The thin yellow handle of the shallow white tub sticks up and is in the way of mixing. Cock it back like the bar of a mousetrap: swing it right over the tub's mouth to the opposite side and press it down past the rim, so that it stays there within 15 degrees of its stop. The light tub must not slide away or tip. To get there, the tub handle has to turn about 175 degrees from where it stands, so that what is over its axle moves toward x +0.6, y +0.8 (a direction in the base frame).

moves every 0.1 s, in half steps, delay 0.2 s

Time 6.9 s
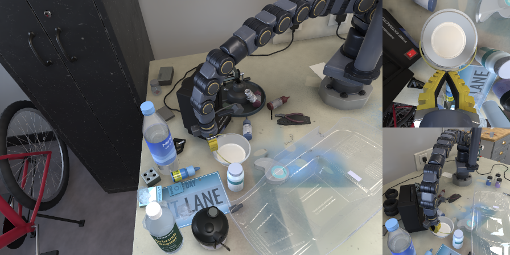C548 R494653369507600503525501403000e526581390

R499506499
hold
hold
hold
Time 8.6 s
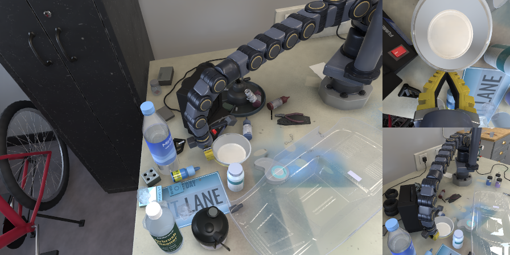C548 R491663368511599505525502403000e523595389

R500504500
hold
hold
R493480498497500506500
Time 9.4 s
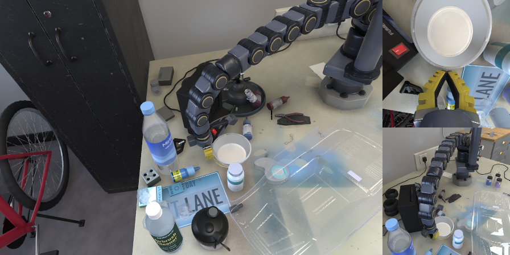C548 R491656368504600501525500403000e525585391

R539424506491500517540e561394497
R548428509493500515540e574404490
R554434512494500514540
R558442514494500514530
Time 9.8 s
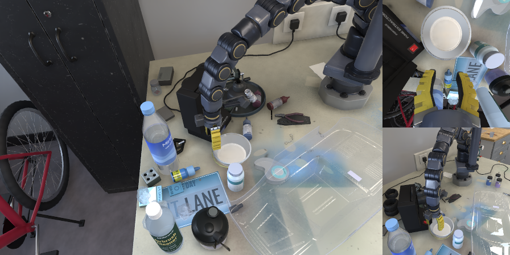C548 R498639369491599495525497403057e538562390

R558452511494500511500
R548464507496500507500
R534478503499500504500
R518492502499500501500
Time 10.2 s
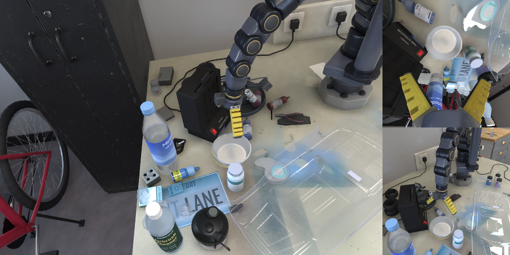C548 R510628372482598490525495403088e554548387

R508496500
R504498501500500500500
hold
hold
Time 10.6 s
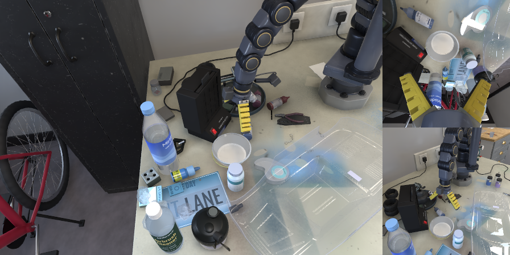C548 R513627372481598490525495403088e557546386

hold
hold
hold
hold
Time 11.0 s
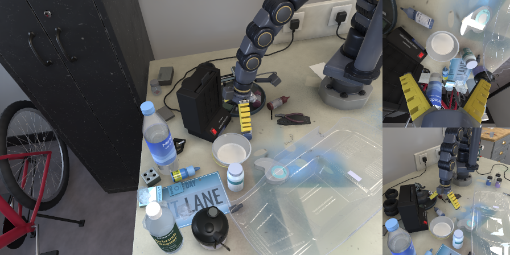C548 R513627372481598490525495403088e557546386

hold
hold
hold
hold
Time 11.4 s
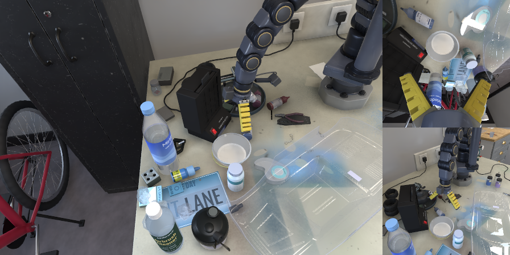C548 R513627372481598490525495403088e557546386

hold
hold
hold
hold
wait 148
done
